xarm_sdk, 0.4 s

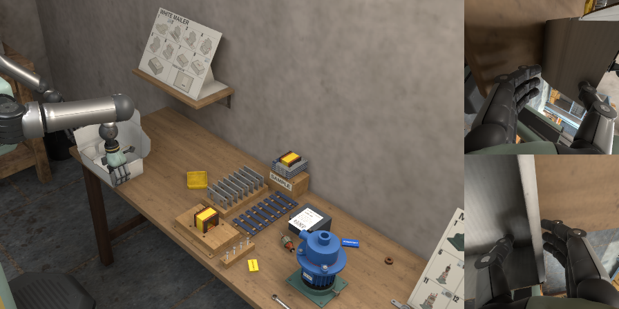R 470 -140 829, 0 -15 -99, 1 -99 15, 48, tips 0 -57 147, 23 7 147, 0 8 145, -23 8 147. L 490 209 868, 0 -84 -54, 1 -54 84, 64, tips 0 72 142, 23 -10 147, 0 -10 147, -23 -10 147. Base. Camera -364 -1658 2160, 57 58 -58, 72 -69 2
right.set_servo_cartesian([470.1, -140.1, 829.2, 171.4, 0.0, 0.4])
right.set_gripper_position(321)
right.move_thumb(0.0, -57.1, 146.7)
right.move_index(23.0, 6.6, 146.7)
right.move_middle(0.0, 8.1, 145.4)
right.move_ring(-23.0, 8.4, 146.6)
left.set_servo_cartesian([489.9, 209.2, 867.7, 123.0, 0.3, 0.5])
left.set_gripper_position(431)
left.move_thumb(0.0, 71.7, 142.0)
left.move_index(23.0, -9.7, 146.8)
left.move_middle(0.0, -10.0, 146.6)
left.move_ring(-23.0, -10.1, 146.8)
base.move(0.0, 0.0, 0.0)

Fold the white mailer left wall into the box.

right.set_servo_cartesian([469.0, -142.0, 821.5, 169.6, 0.3, 0.2])
right.set_gripper_position(368)
right.move_thumb(0.0, -64.0, 139.1)
right.move_index(23.0, 6.4, 146.6)
right.move_middle(0.0, 8.4, 145.3)
right.move_ring(-23.0, 8.5, 146.5)
left.set_servo_cartesian([471.9, 159.7, 877.1, 121.1, 0.3, 0.4])
left.set_gripper_position(178)
left.move_thumb(0.0, 30.8, 145.5)
left.move_index(23.0, -10.0, 147.1)
left.move_middle(0.0, -9.7, 146.4)
left.move_ring(-23.0, -9.8, 146.7)
base.move(0.0, -0.1, 0.0)
